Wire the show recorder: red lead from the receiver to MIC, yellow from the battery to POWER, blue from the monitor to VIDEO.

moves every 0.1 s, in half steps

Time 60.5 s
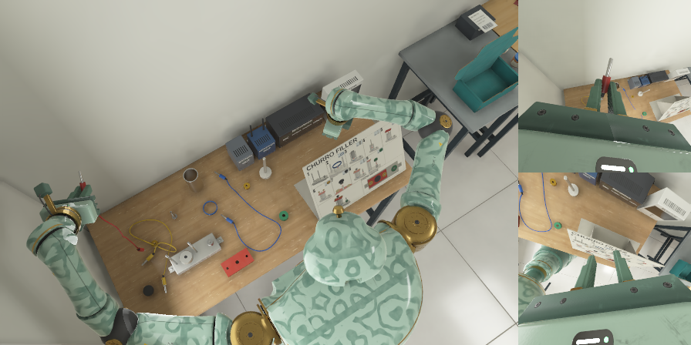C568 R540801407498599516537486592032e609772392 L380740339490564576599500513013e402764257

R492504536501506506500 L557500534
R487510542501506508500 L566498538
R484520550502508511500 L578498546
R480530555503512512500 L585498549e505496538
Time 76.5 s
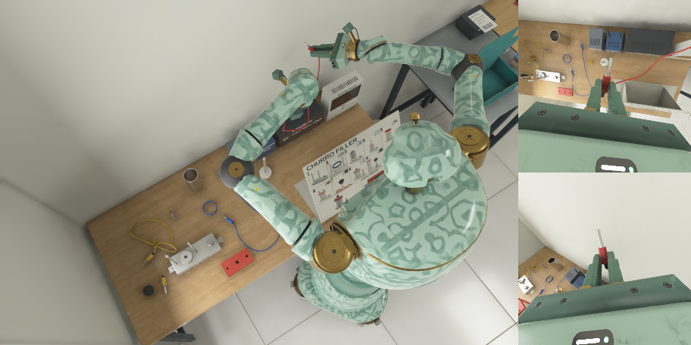C568 R528797479414541529531498595013e645783449 L502797415475596512589518541013e470757353

R495546467483494451500 L484632506504488498500e487604501
R494552461483494448500 L483630503501490498500e492604494
R493558458483496448500 L483628503501492498500
R492566453482496446500 L484628506503494500500
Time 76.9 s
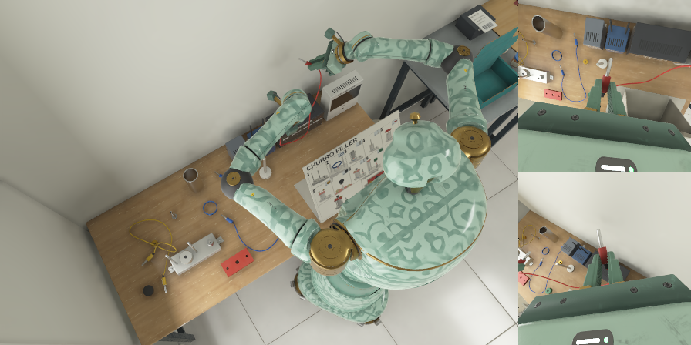C568 R526809472433572519527499596013e634776452 L498825417476597510586516548013e468779352

R492570450484494444500 L482622504503496500500
R491574447485494445500 L480620503502496501500
R491574444486494448500 L480618503
R492568450488494455500 L480614503
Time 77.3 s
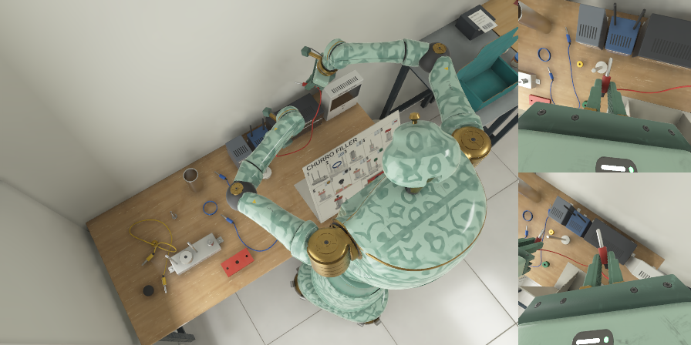C568 R524824461465593508522500598013e615773451 L494851418475596510584516551013e471796350

R494556461491496464500 L482602502503500500500
R496536475496498478500 L486578502
R499516487498500489500 L492550501
R501504496 L497522500
